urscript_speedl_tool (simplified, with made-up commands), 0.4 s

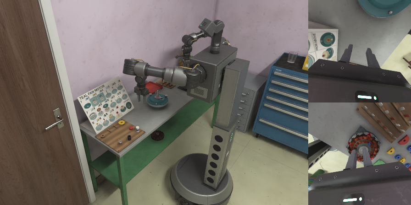R 285 937 1962, 0 100 -1, -18 1 98, 19. L -99 1010 1554, 0 100 0, 83 0 -56, 41. Base. Camera 1121, 0 55 84, 100 0 0

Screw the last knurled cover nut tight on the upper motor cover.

right: speedl(in_tool([0.000, 0.000, 0.000, 0.00, 0.00, 0.00]), a=5)
right: rq_move(212)
left: speedl(in_tool([-0.199, 0.045, 0.016, 0.00, 0.00, -0.85]), a=5)
left: rq_move(159)
set_base([0.000, 0.000, 0.000])
